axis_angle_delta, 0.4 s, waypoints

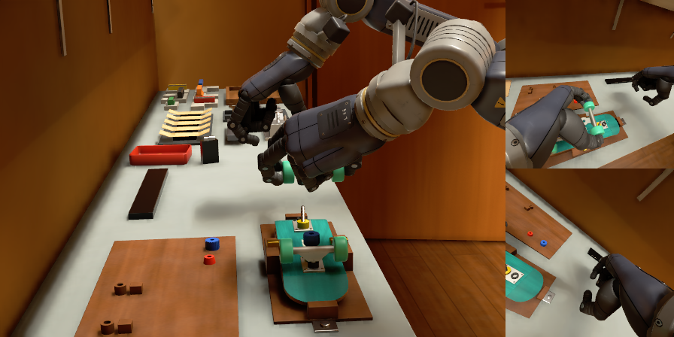R 554 -309 94, 0 0 -100, 99 14 0, 13, tips 17 27 106, 17 67 107, 7 43 74, -10 40 66, -22 39 59. L 485 -123 111, 9 -70 -71, -99 -13 0, 68, tips 15 -6 124, 24 -89 125, 6 -90 126, -10 -43 56, -22 -42 51. Base. Camera 466 702 331, 11 -96 -26, -99 -10 -3

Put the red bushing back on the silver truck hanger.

right position: 0.0 -0.1 0.0; gripper: 1.3; thumb: 0.0 0.0 0.0; index: 0.0 0.0 0.0; middle: 0.0 0.1 -0.1; ring: 0.0 0.0 0.0; little: 0.0 0.0 0.0
left position: 1.5 -5.3 -2.2; rotation: -0.25 -0.88 -0.40 0.2; gripper: 5.3; thumb: 0.1 -1.2 0.0; index: 0.0 0.7 0.0; middle: -0.1 0.5 0.0; ring: 0.0 0.0 0.0; little: 0.0 0.0 0.0
base: 0.0 0.0 0.0
